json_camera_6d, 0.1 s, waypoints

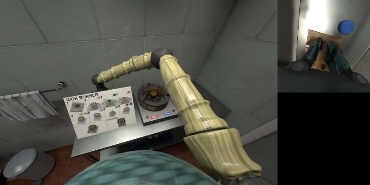R -306 74 853, 0 73 69, -27 -66 70, 24. Base. Camera 680, 0 -72 -69
{"arm": {"position": [-0.306, 0.074, 0.853], "rotation": [-0.962, 0.187, -0.201, -0.274, -0.662, 0.698], "gripper": 0.024}, "base": [0.000, 0.000, 0.000]}

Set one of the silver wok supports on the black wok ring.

{"arm": {"position": [-0.305, 0.074, 0.852], "rotation": [-0.962, 0.185, -0.201, -0.273, -0.663, 0.697], "gripper": 0.000}, "base": [0.000, 0.000, 0.000]}
